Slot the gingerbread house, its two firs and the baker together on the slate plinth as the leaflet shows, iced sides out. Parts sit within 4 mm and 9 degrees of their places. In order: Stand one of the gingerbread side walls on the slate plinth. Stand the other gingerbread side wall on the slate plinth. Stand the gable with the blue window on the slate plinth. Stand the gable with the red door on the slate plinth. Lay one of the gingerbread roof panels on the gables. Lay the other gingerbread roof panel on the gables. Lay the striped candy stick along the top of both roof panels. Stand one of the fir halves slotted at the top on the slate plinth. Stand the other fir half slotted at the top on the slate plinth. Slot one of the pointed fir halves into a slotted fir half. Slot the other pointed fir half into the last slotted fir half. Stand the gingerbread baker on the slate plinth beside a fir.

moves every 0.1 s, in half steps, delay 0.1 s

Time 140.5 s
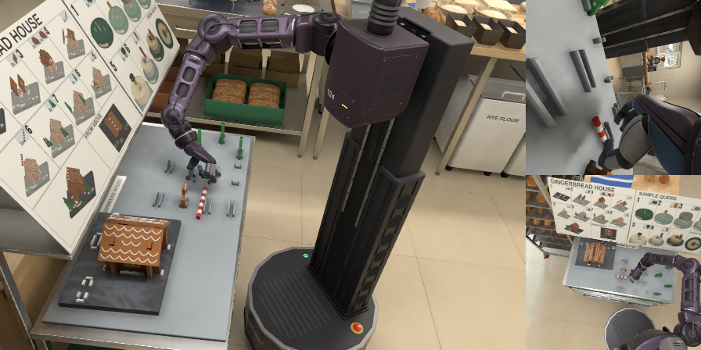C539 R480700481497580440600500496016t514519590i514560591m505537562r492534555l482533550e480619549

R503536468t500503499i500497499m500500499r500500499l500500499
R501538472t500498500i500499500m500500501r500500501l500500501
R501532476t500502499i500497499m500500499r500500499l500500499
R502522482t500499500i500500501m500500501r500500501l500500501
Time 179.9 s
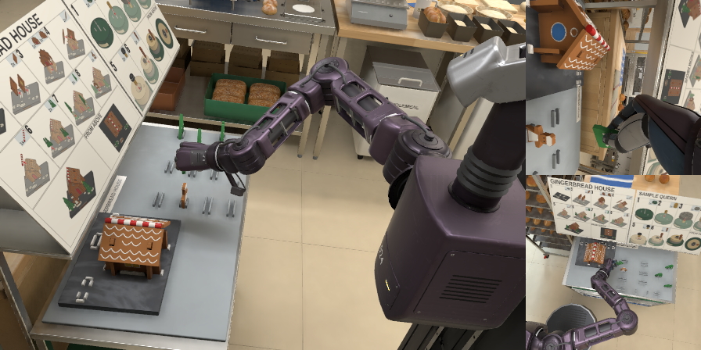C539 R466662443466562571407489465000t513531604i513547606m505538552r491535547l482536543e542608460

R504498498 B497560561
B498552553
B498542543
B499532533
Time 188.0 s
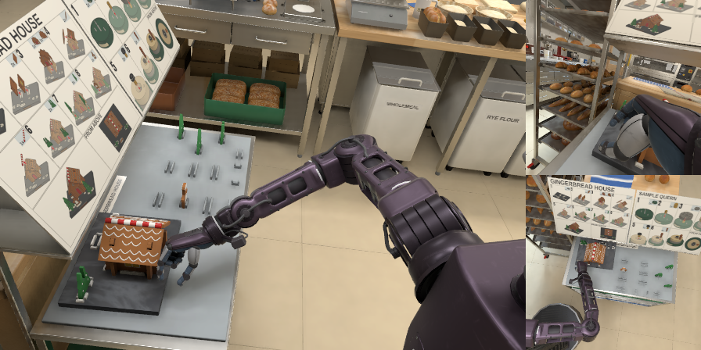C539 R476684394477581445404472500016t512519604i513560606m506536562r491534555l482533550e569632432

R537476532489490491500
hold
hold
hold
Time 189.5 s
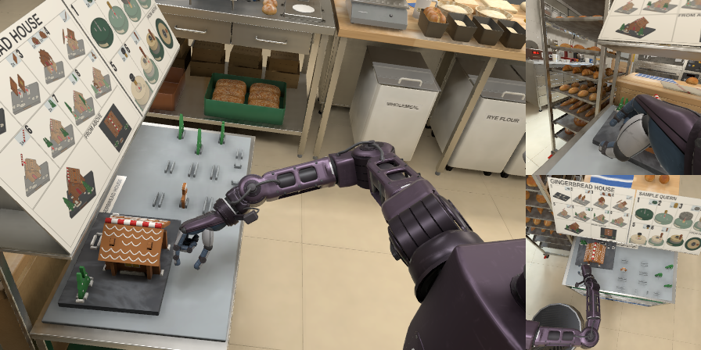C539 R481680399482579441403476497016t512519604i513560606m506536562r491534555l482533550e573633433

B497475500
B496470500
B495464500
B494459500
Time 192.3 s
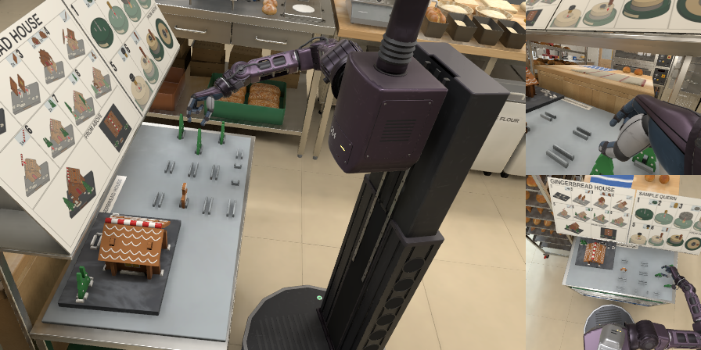C539 R469681535483578440403476497016t512519604i513560606m506536562r491534555l482533550e562633569

hold
hold
hold
hold
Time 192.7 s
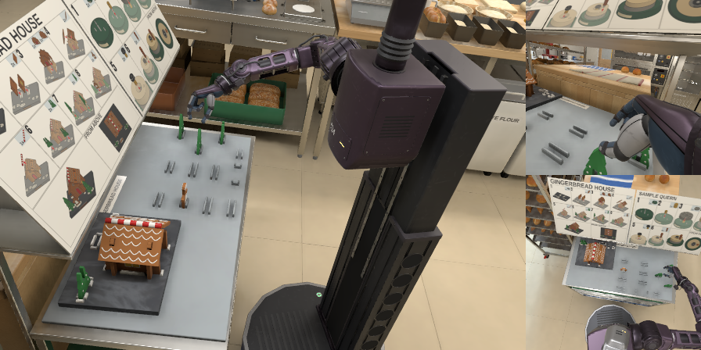C539 R469680536483579441403476497016t512519604i513560606m506536562r491534555l482533550e562633570

hold
R521504532499500492500
R539510565500500486500
R555514586498502482500
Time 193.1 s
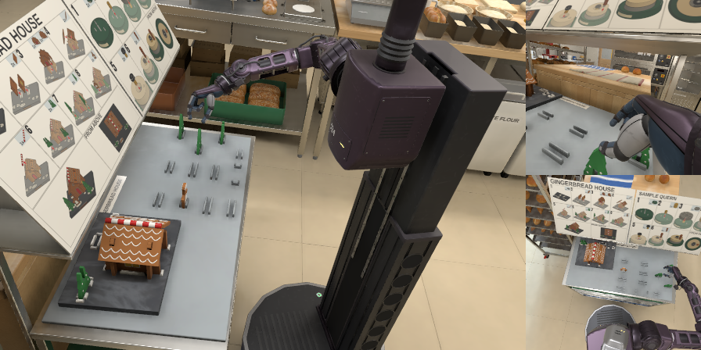C539 R470681537484579440403478497016t512519604i513560606m506536562r491534555l482533550e562633570

R559516585498502482500
R563526573498504480500
R562538559500506480500
R549542531500508482500
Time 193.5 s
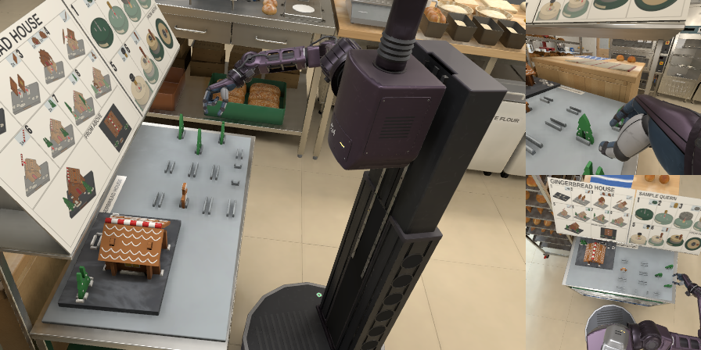C539 R481684554492579439401489499016t512519604i513560606m506536562r491534555l482533550e569633570

R533538508501508486500
R515524494501506490500
R505512492
hold
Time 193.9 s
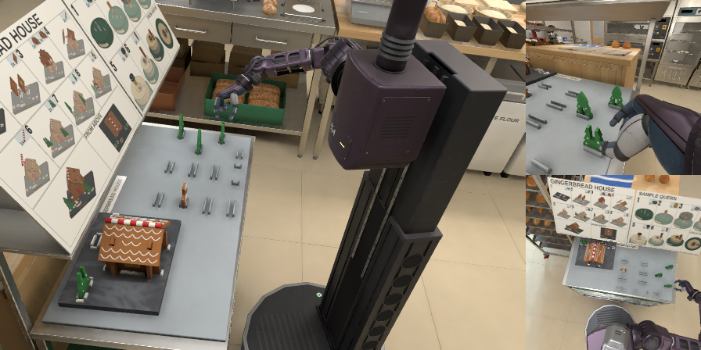C539 R489692557497580440400500504016t512519604i513560606m506536562r491534555l482533550e573632569

hold
hold
R499510492502502500500t500505500i500494500
R498522484t500505499i500494499l500500499
R499536474t500505500i500495500l501500500
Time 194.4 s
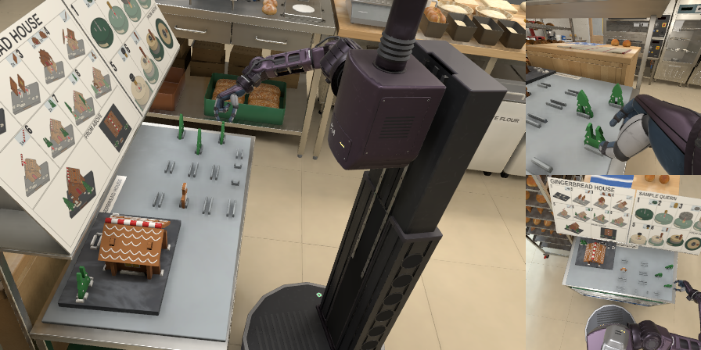C539 R489693557497580440400500505013t512521604i513557606m506536562r491534555l482533550e572633569

R497540470t500504499i500495499
R497536472t500501500i500499500
R498524478
R500512486i500502500
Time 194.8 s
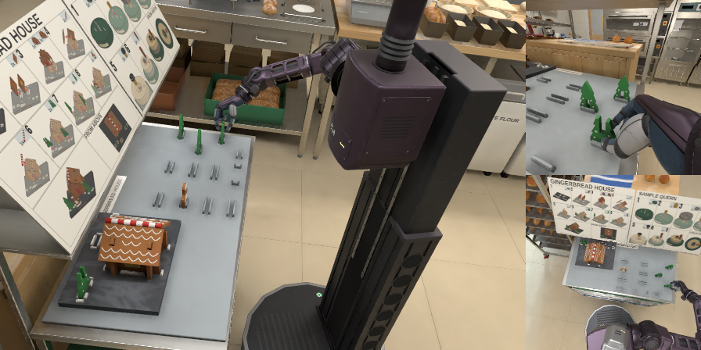C539 R488699552497580440400500505006t513525604i513552605m506536562r492534555l482533550e571636568

R501504492
hold
Rt500504500i500496500
hold
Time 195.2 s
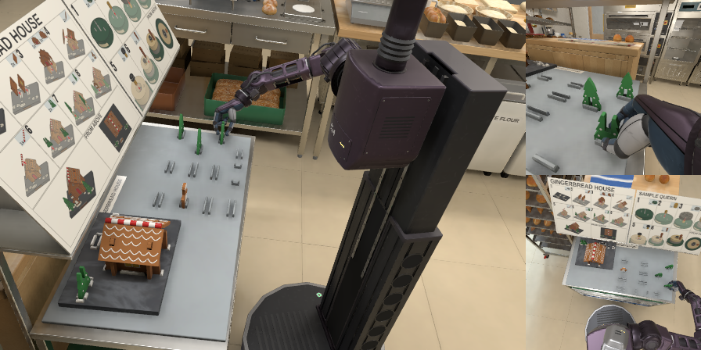C539 R488701551497580440400500505008t512525604i513554605m506536562r492534555l482533550e571637568

hold
Rt500503500i500496500
Rt500503500i500496500
Ri501496500
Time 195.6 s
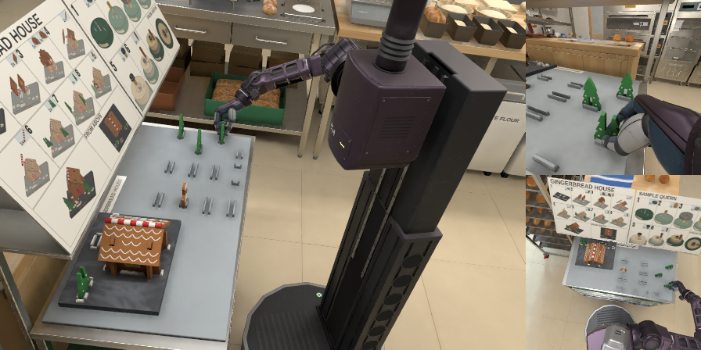C539 R488701551497580440400500505002t513529604i513550605m506536562r492534555l482533550e571636568

hold
Rt501503499i501496498
Rt501508498i501492497m500500498r500500498l500500498
Rt501511496i501490496m500500497
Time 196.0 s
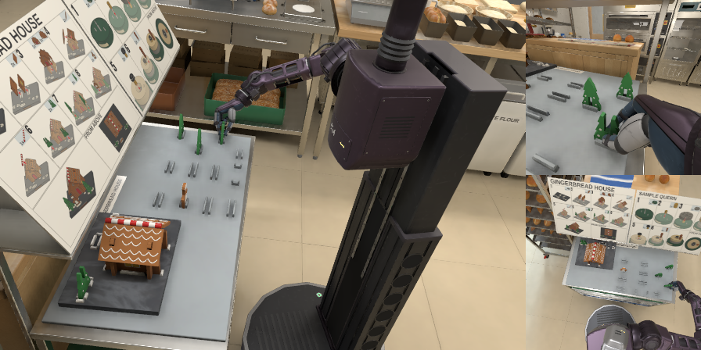C539 R488701551497580440400500505000t513530604i514547605m506536562r492534555l482533550e571636568

Rr500500497
R500492498i502490496m500500497l501500498e502504498
R500484498m500500497r500500498
R500476498r500500498l501500498
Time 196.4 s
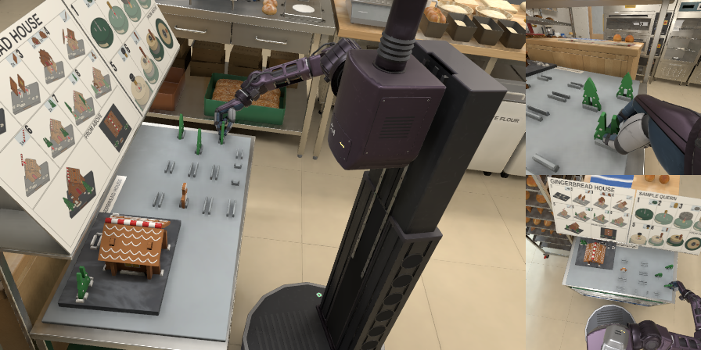C539 R488701551497580440400500505000t513531604i514547605m506537559r492534553l482533548e571637568

R498476498m500500497r500500498l500500498
R498482498
Rm500500498r500500498l500500498
Rm500500498r500500498
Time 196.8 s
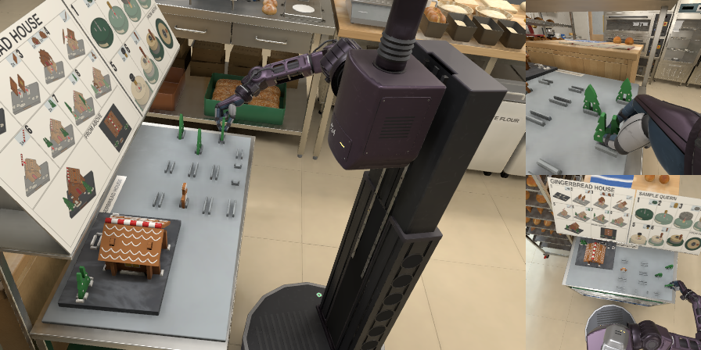C539 R488697551497580440400500505000t513531604i514546605m506537555r492533551l482533546e572634569

hold
hold
R488484462495500513500m500501499r500501499l500501499
R476466425487500527500
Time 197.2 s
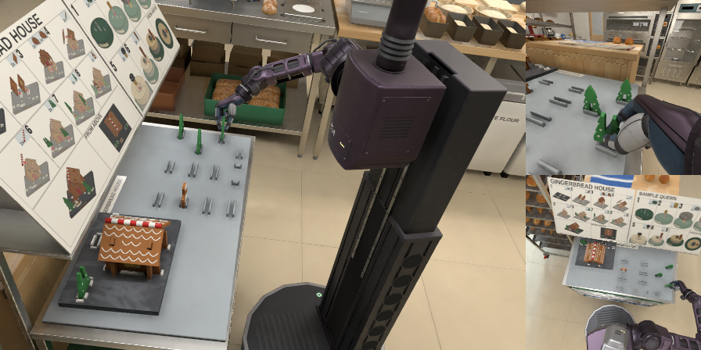C539 R488696551496580440400499505000t513531604i514546605m506537554r492533549l482533544e572634569

R470454400484502535500
R469452396486504535500
R467456394490506533500
R463460391491510531500t502510497r500501499l500501499
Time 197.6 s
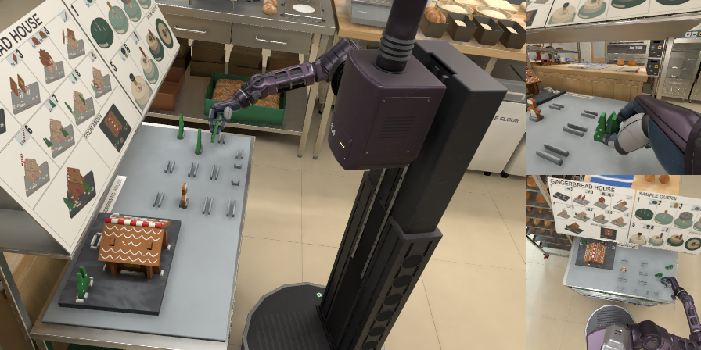C539 R482688533479572434403479508000t513531604i514546605m506538553r492534548l482534543e576640566

R457472391493512523500
R453484390494512515500e418488517
R453494396497512510500e396486513
R452502402498512502500r499501500e391498500
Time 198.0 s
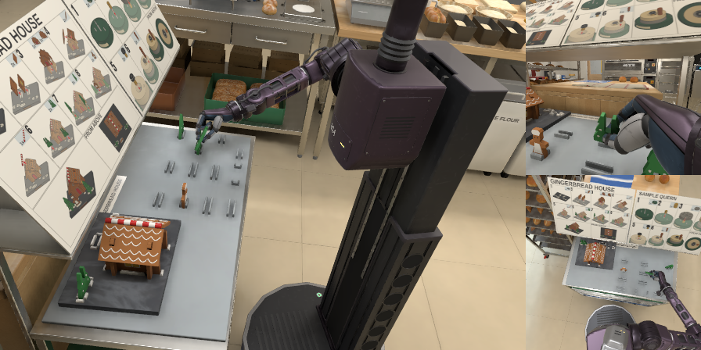C539 R472683509463564433408465517000t513531604i514546605m506538553r492535547l482535543e562640568

R452502408500510498500e391504488
R449504410503508492500e400520475
R443504409503506488500
R436504405504502484500
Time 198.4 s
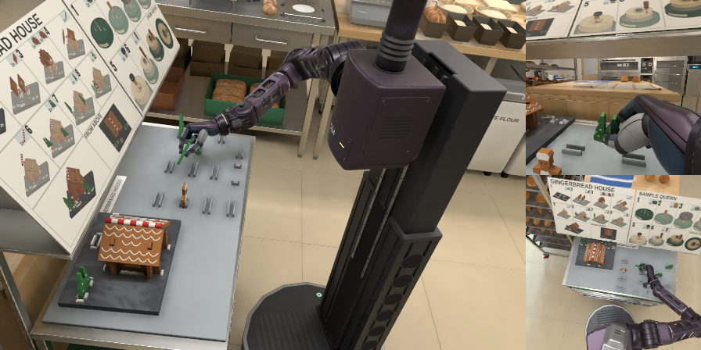C539 R462684492461566435408468523000t513531604i514546605m506538553r491536547l482535543e543643563

R430504402504498482500
R428506402506496481500
R426508404506492479500
R426508404508490479500
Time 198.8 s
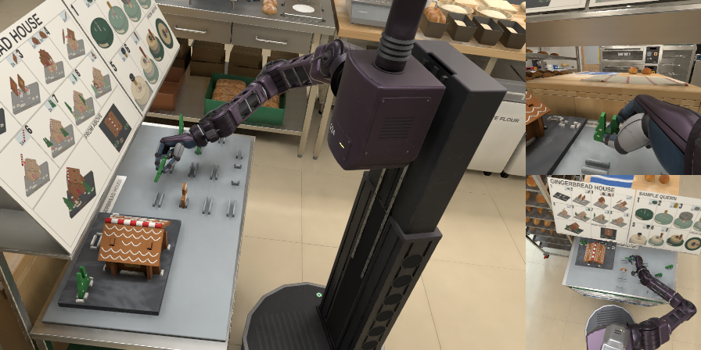C539 R451685476469571437405477521000t513531604i514546605m506538553r491536547l482535543e529649554

R426508406509488477500
R426512406509488477500e401482409
R425520408507490477500e410478402
R431528412506490479500e421478395
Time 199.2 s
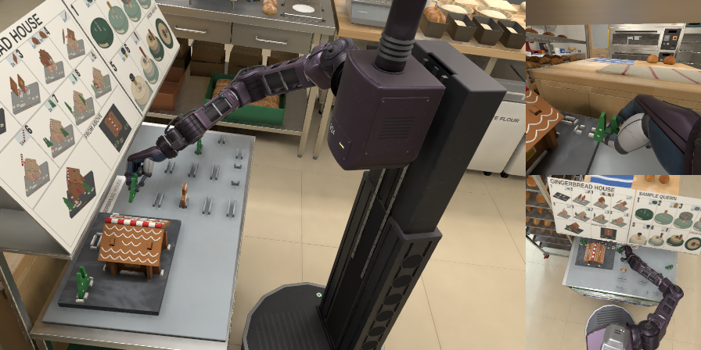C539 R435689456488578439401493511000t513531604i514546605m506538553r491536547l482535543e505648533

R445526428506492483500
R463518448505496490500
R481510472502500496500
R493504489500500498500
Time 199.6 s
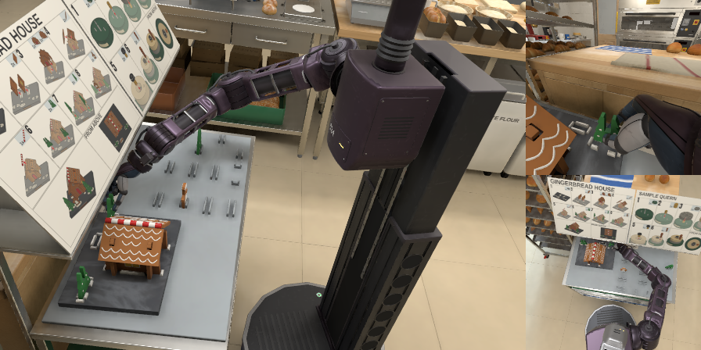C539 R427693445497580441400501507000t513531604i514546605m506538553r491536547l482535543e497645520

hold
hold
hold
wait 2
R504500498t503511496i501491497
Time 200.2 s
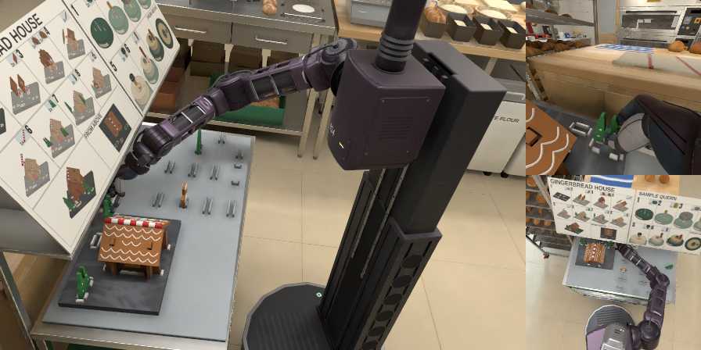C539 R426693445497580440400502507000t513531604i514546605m506538553r491536547l482535543e496645518

R506500501
hold
hold
R502498498t501509497
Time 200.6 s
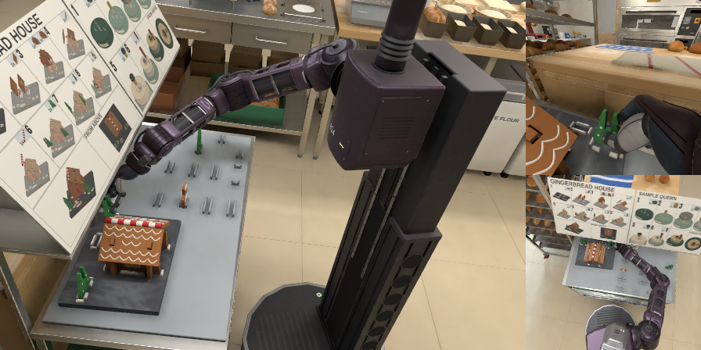C539 R427693445497580440400502507000t514531604i513547605m506538553r491536547l482535543e497646518

hold
R502498498502500502500
R506500497503492512500
R511502495502486522500
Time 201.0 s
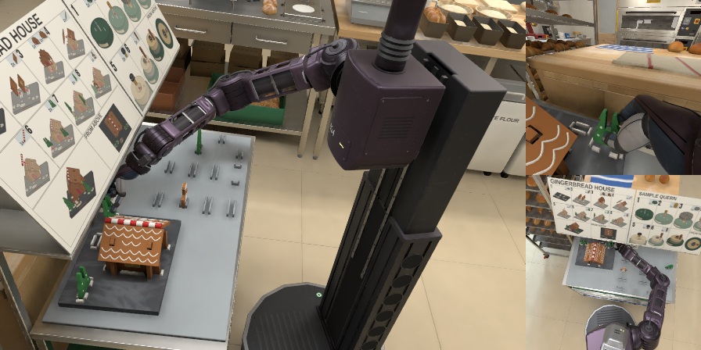C539 R427693445496581441400500506000t514531604i513547605m506538553r491536547l482535543e497646519

R508506497502488520500
R504508498
R502512498
R502514498
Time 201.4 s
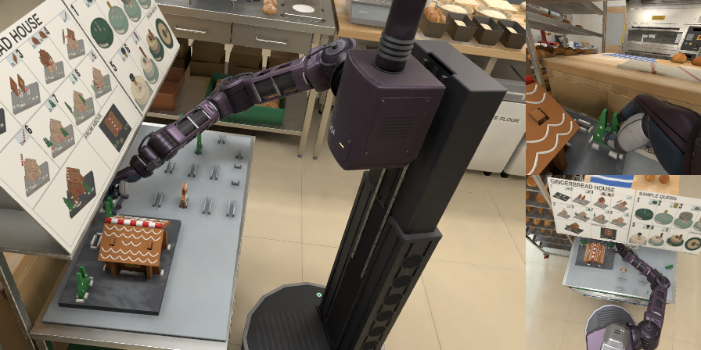C539 R428695445492581441400491501000t514531604i513547605m506538553r491536547l482535543e499648519

R502512498
R502508500
R502504498t500509497i502489496
hold
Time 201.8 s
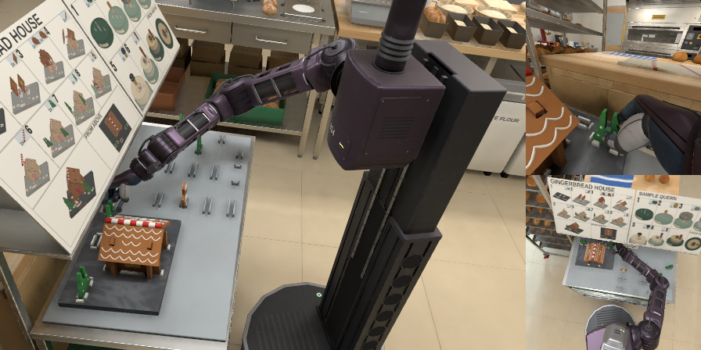C539 R428697445492581441400491501000t514531604i514547605m506538553r491536547l482535543e499649519

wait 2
Rt500505498i501495498
Rt501500500i499500500
Rt500498500i500502500
Rt500496500i499504500
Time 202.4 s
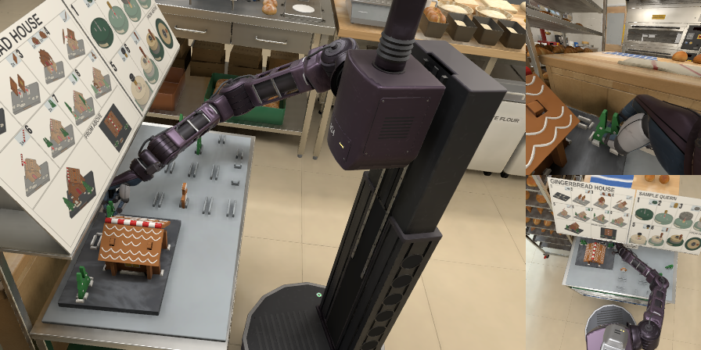C539 R428697445492581441400491501000t514530604i514548605m506538553r491536547l482535543e499649519

Rt500494500i500507500m500500502r500500501l500500501
Rt499494501i499506500m500500503r500499504l500499504
Rt499497501m500498504r500499503
Rm500497504r500499505
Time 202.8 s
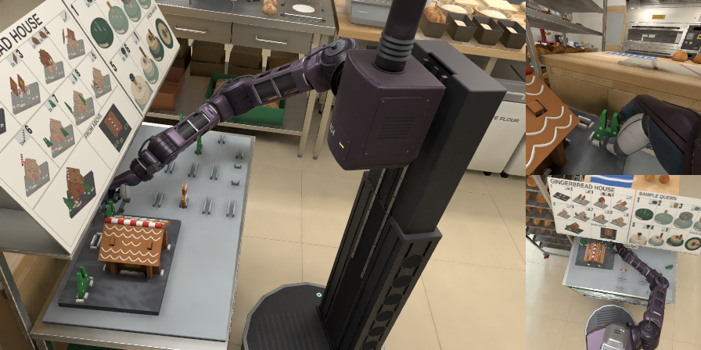C539 R428697445492581441400491501009t513524604i513554605m506538555r491535550l482534545e499649519

R502492504m500499505r500499504l501499503
R503480512r500499504
R503464525m499501503l501499502
R505452533l500500501
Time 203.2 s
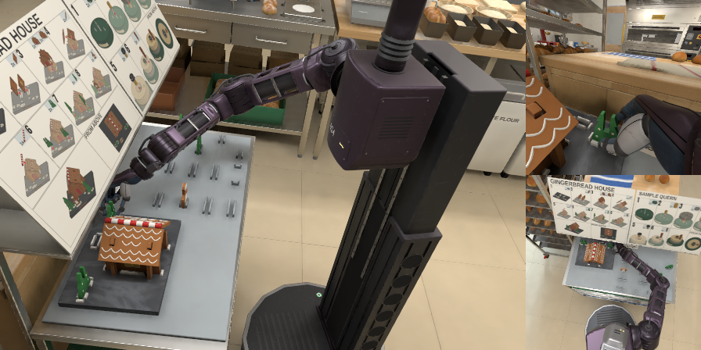C539 R428695446492581441400491501009t513524605i513555605m506536560r491534554l482533548e499648522

R511450549494500501500t500495500i500504500m500500502r500500501l500500501
R520454573483502506500l500500501e529478584
R534466592475502507500
R543476605471500507500
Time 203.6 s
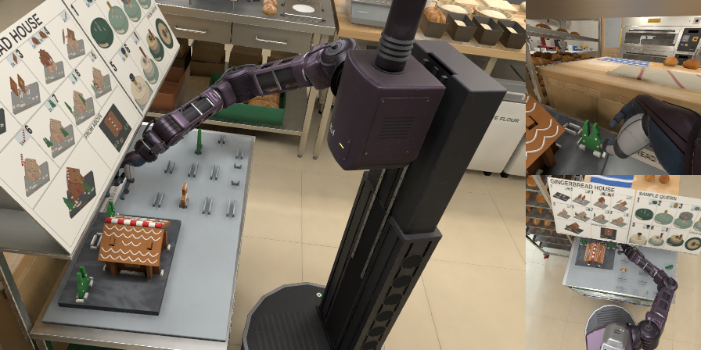C539 R429687455490578438401489502013t513521605i513558605m505536562r491534555l482533549e502644531

R547484606471498505500i500501500
R549490606474498503500
R551490604476498501500
R551490606478500500500
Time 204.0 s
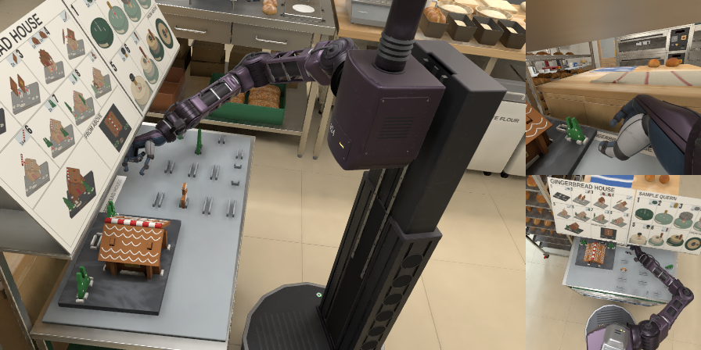C539 R437683475488565425401486504016t513519605i513559605m506536562r491534556l482533550e514641549

R551490606478500498500
R553490604480502498500
R553490602480502498500
R556490601480500498500
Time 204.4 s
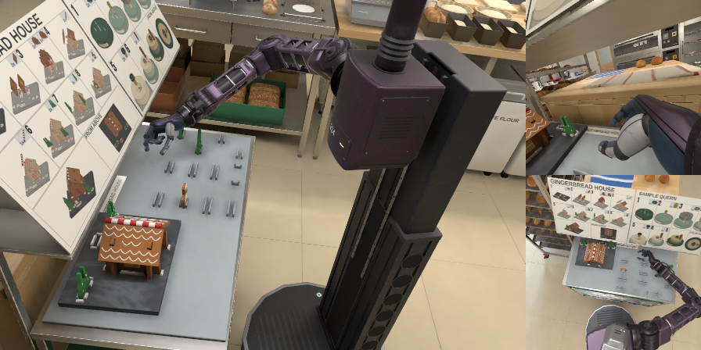C539 R447681495487554417401487507016t513519605i513560605m506536562r491534556l482533550e525631562

R555490602480500496500
R556492601480500496500
R556496601480502496500
R556502601480502496500
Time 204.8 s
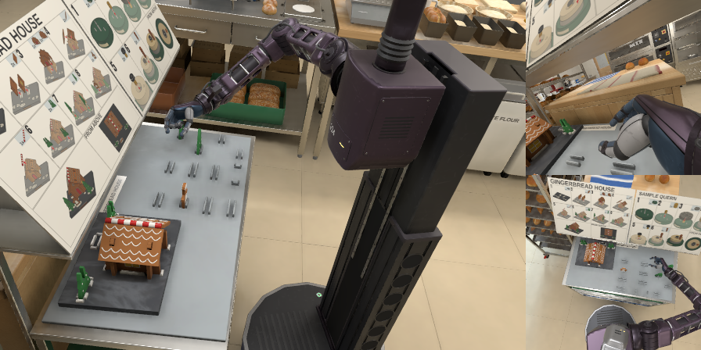C539 R459679518487542410401490509016t513519605i513560605m506536562r491534556l482533550e535620569

R554514598481502494500
R552532594481500494500
R546540579485500494500
R534542556488502495500
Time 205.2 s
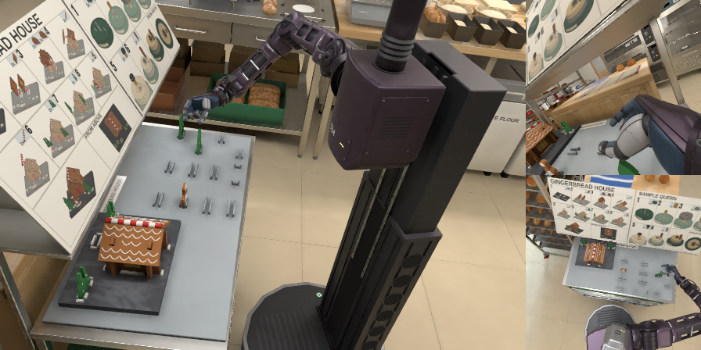C539 R468681534487531406401495512016t513519605i513560605m506536562r491534556l482533550e537619570

R519530530
R509518511
hold
hold
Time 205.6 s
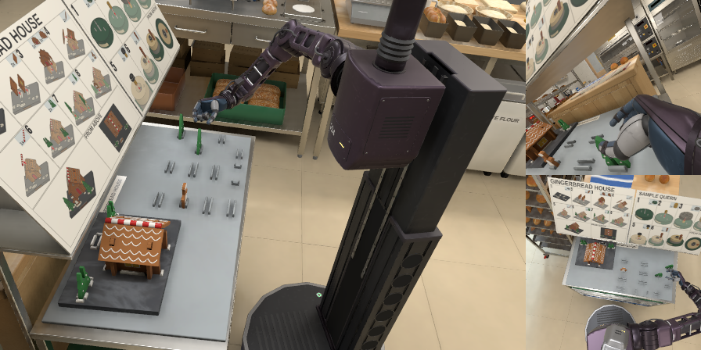C539 R472687543487527405401498513016t513519605i513560605m506536562r491534556l482533550e537624569

R498498498500500500500
hold
hold
hold
hold
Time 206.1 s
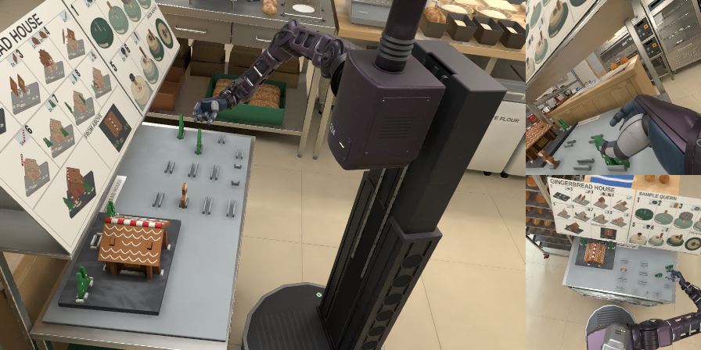C539 R472687543487527404401498513016t513519605i513560605m506536562r491534556l482533550e537624569

R500500496
R498500496
hold
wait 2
R499502488t500505500i500494500
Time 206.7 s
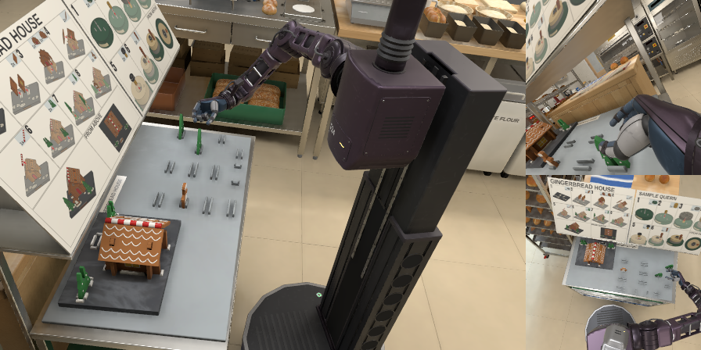C539 R472687542487527404401498513016t513519605i513560605m506536562r491534556l482533550e537624569

R498506478498500500500t500506499i500495499
R497510468t500505500i500495500
R498510462t500505499i500496499
R498508466t500499500i500501500
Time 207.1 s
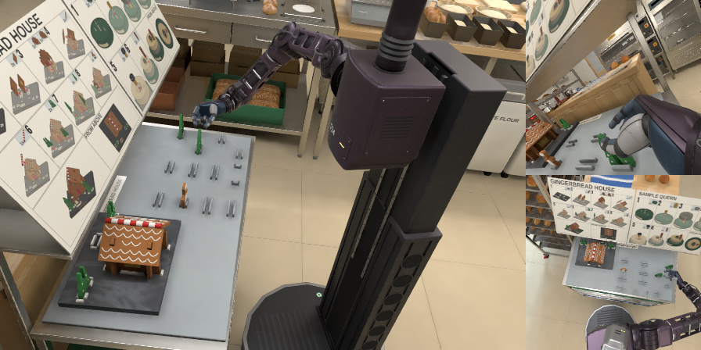C539 R471689537487526404401498513008t513525604i513554605m506536562r491534556l482533550e537626568

R499504474t500499500i500500501
R500502486t500499500i500501500
hold
hold
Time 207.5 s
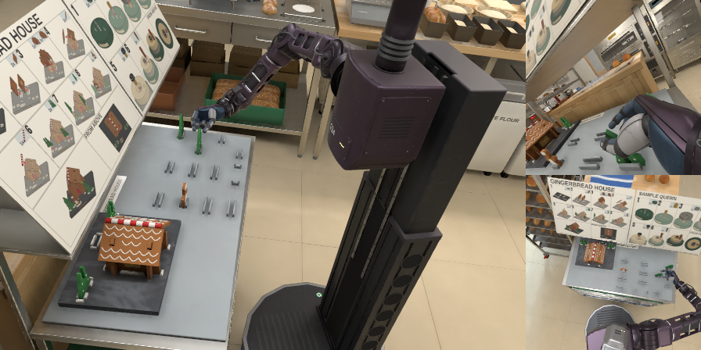C539 R471689534487526404401498513008t513525604i513554605m506536562r491534556l482533550e536626568

Rt500504500i500496500
Ri500497500
Rt500504500i500497500
Rt500504500i501496500
Rt500504500
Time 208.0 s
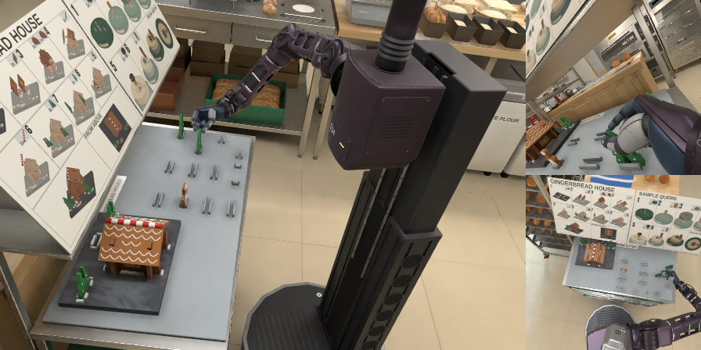C539 R471689534487526404401498513003t513528604i513551605m506536562r491534556l482533550e536626568

Ri500496500
Rt500501500i500497500
Rt500503499i500496499
Rt500508497i501492497m500500498r500500498l500501498
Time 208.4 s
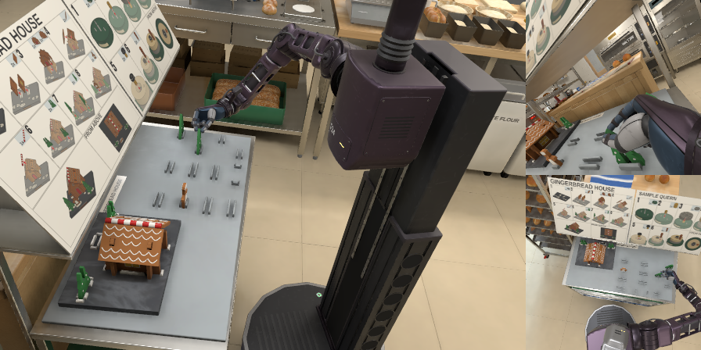C539 R471689534487526404401498513000t513530605i513548606m506536562r491534556l482533550e536626568

Rt501511496i502490496m500500497l501500498
Rr500500497
R500492498t501511496i502490496m500500497l501501498
R502484498m500500497r500500498l501500498
